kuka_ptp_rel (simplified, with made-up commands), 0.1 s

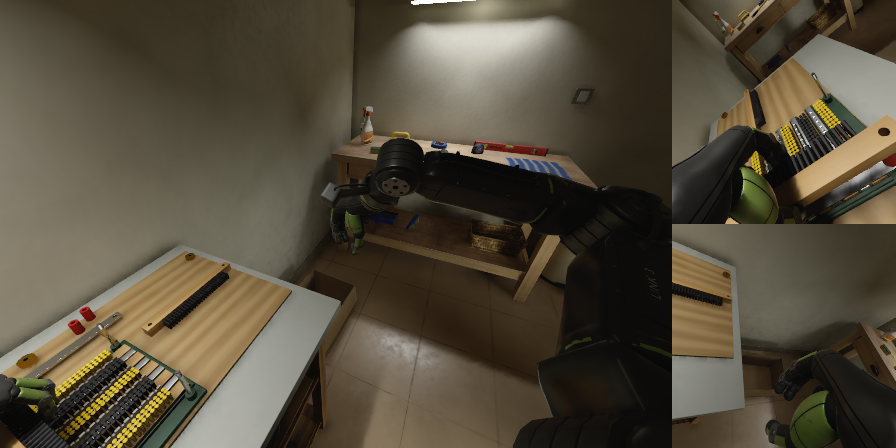R joints 109 69 -92 119 75 -77 51, 467 -284 262, -1 0 -100, 100 0 -1, 30, tips 15 24 124, 24 69 125, 6 69 125, -10 40 66, -21 39 59. L joints 82 73 -86 105 103 -53 -27, 460 283 129, 0 0 -100, -59 81 0, 46, tips 15 -16 124, 24 -77 125, 6 -78 125, -10 -42 56, -22 -42 51. Torso joints 450. Base. Camera 100 -44 590, 73 -42 -54, -50 -87 0

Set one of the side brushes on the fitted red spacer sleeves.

R: GRIP(30.1)
L: PTP_REL {A1 -0.48, A2 -0.03, A3 -0.14, A4 -0.06, A5 -0.18, A6 0.52, A7 -0.20}
L: GRIP(32.0)
